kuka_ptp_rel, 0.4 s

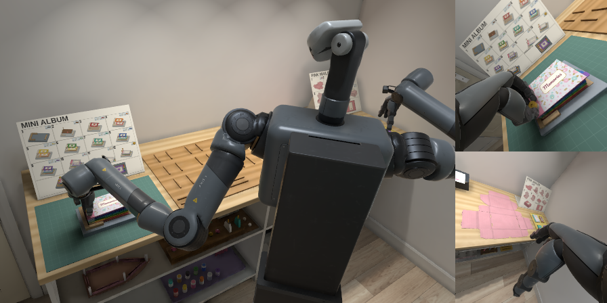R joints 27 80 -12 130 65 -82 50, 537 -282 339, 0 0 -100, 100 0 0, 96, tips 17 -13 122, 29 106 123, 6 107 125, -18 107 121. L joints -49 16 66 106 66 -64 -26, 10 697 83, -1 1 -100, -76 -65 1, 12, tips 17 -32 123, 25 -61 124, 6 -60 124, -13 -41 58. Torso joints 720. Base. Camera -700 115 847, 84 15 -52, 21 -97 7

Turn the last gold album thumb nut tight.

R: PTP_REL {A1 0.09, A2 -0.04, A3 -0.08, A4 -0.07, A5 -0.01, A6 0.00, A7 -0.02}
L: PTP_REL {A1 1.04, A2 18.03, A3 0.64, A4 -23.68, A5 24.64, A6 -22.74, A7 -49.99}
L: GRIP(0.0)
L: SET_ring({ring_x -0.2, ring_y -1.6, ring_z -1.5})
